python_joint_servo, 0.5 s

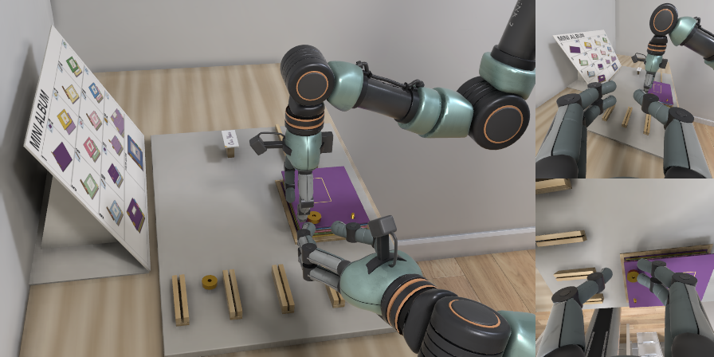R joints 7 -5 104 -5 -111 93, 441 -208 896, -1 2 -100, -7 -100 -2, 34, tips 0 -26 145, 12 25 147, -12 25 147. L joints -1 5 106 79 -76 19, 474 41 1045, 28 -94 -20, -96 -29 0, 23, tips 0 21 145, 12 -20 146, -12 -19 146. Torso joints 812. Base. Camera 669 601 1554, -17 -79 -59, -98 19 3
right.servo_j([0.115, -0.094, 1.819, -0.081, -1.945, 1.618])
right.gripper.move(0.034)
right.move_thumb(0.000, -0.026, 0.145)
right.move_index(0.012, 0.025, 0.147)
right.move_middle(-0.012, 0.025, 0.147)
left.servo_j([-0.019, 0.086, 1.847, 1.380, -1.323, 0.323])
left.gripper.move(0.023)
left.move_thumb(0.000, 0.021, 0.145)
left.move_index(0.012, -0.020, 0.146)
left.move_middle(-0.012, -0.019, 0.146)
torso.move(0.812)
base.move(0.000, 0.000, 0.000)

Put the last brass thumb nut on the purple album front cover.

right.servo_j([0.282, -0.121, 1.575, -0.074, -1.888, 0.650])
right.move_index(0.012, 0.026, 0.147)
right.move_middle(-0.012, 0.026, 0.147)
left.servo_j([-0.020, 0.086, 1.848, 1.380, -1.323, 0.323])
